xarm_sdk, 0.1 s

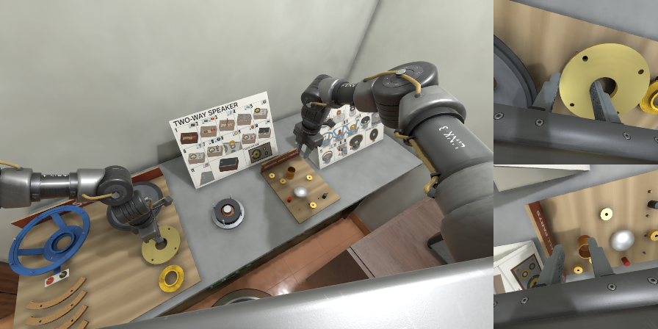R 639 -320 132, 0 -1 -100, -93 -37 0, 36. L 421 262 47, 1 0 -100, -94 -34 -1, 45. Base. Camera 125 -10 763, 61 -9 -79, -15 -99 0
right.set_servo_cartesian([638.5, -320.4, 131.7, -179.9, -0.4, -68.5])
right.set_gripper_position(275)
left.set_servo_cartesian([421.3, 262.3, 46.6, -179.4, -0.1, -69.9])
left.set_gripper_position(349)
base.move(0.0, 0.0, 0.0)

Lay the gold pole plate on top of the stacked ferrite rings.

right.set_servo_cartesian([638.0, -321.3, 131.8, -179.9, -0.4, -68.5])
left.set_servo_cartesian([431.8, 227.6, 80.2, -179.9, 0.2, -69.4])
left.set_gripper_position(272)
